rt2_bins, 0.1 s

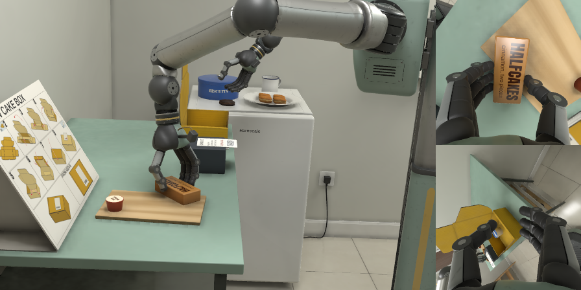R 607 -321 152, 56 46 -69, -43 -55 -72, 40, tips 0 -30 145, 23 28 147, 0 28 147, -23 28 146. L 513 450 41, -20 13 -97, 52 85 1, 51, tips 0 36 145, 23 -33 147, 0 -33 147, -23 -33 147. Base. Camera 37 1704 559, 27 -92 -30, -96 -29 4

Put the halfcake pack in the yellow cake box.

0 128 128 128 128 128 128 175 128 128 128 128 128 128 128 128 128 128 128 128 128 128 133 128 128 128 183 128 128 128 128 128 128 128 128 128 128 129 128 128 128 128
